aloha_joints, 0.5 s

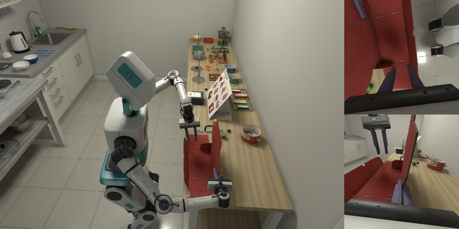R joints 48 35 -41 59 -57 80 -86, 559 -133 66, 2 95 -31, 100 -3 -2, 3. L joints 112 30 -105 113 -84 77 -12, 430 91 116, 17 -1 -99, -98 4 -17, 40. Torso joints 299. Base. Camera 302 -1015 1166, -1 80 -61, 100 0 0
[1.949, 0.526, -1.839, 1.969, -1.461, 1.344, -0.205, 0.31, 0.846, 0.619, -0.720, 1.027, -0.987, 1.389, -1.505, 0.02, 0.299, 0.000, 0.000, 0.000]

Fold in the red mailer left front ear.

[1.984, 0.799, -1.869, 2.300, -1.375, 1.371, -0.172, 0.47, 0.845, 0.618, -0.721, 1.025, -0.989, 1.390, -1.509, 0.00, 0.299, 0.000, 0.000, 0.000]
